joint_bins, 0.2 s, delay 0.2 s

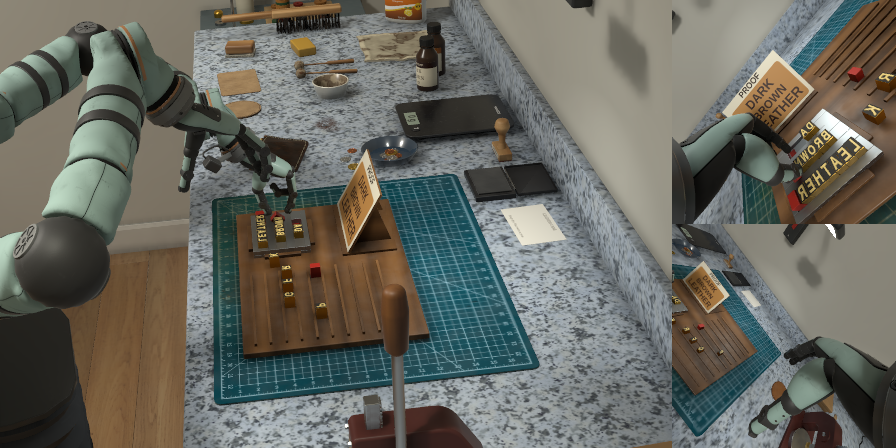R joints 115 83 -60 120 134 -115 103, 419 -207 326, 0 0 -100, 100 0 0, 81, tips 13 -10 103, 18 89 104, 3 90 105. L joints 91 67 -83 110 79 -67 83, 552 175 61, 0 0 -100, -98 17 0, 10, tips 13 -23 105, 13 -55 106, 5 -36 62. Torso joints 237. Base. Camera 260 -1457 952, 20 85 -49, 96 -27 -6

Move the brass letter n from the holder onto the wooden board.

128 128 128 128 128 128 128 255 128 128 128 128 128 128 128 128 128 124 127 127 128 123 130 129 34 128 128 128 128 128 128 128 128 128 128 128 128 128
